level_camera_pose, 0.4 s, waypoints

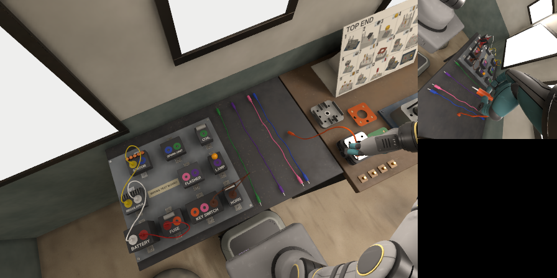R 349 584 188, -1 95 30, -99 3 -15, 2, tips 15 28 90, 15 48 92, 6 38 52. Base. Camera 901, -6 93 36, 100 6 0
R587646297499595530401503485002t500500500i500500500m500500500 B500500500

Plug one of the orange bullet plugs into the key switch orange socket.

R587646297498595530401503485000t500504499i501497498m500500501
